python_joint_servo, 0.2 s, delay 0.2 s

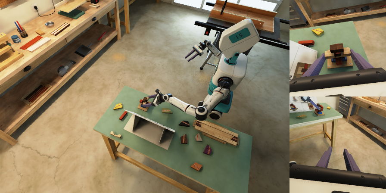R joints 1 42 16 129 -101 79 -24, 441 -226 158, 52 62 -59, 76 -64 0, 46. L joints 74 74 -89 94 -123 35 38, 617 451 82, 73 1 -69, 1 -100 0, 95. Torso joints 388. Base. Camera 275 1287 1349, 24 -55 -80, -90 -44 3
right.servo_j([0.012, 0.726, 0.271, 2.253, -1.770, 1.385, -0.418])
right.gripper.move(0.046)
left.servo_j([1.295, 1.292, -1.555, 1.644, -2.151, 0.609, 0.672])
left.gripper.move(0.095)
torso.move(0.388)
base.move(0.000, 0.000, 0.000)

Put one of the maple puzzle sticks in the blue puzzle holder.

right.servo_j([0.009, 0.725, 0.271, 2.252, -1.771, 1.383, -0.420])
left.servo_j([1.287, 1.283, -1.570, 1.632, -2.170, 0.588, 0.689])
left.gripper.move(0.085)
torso.move(0.389)
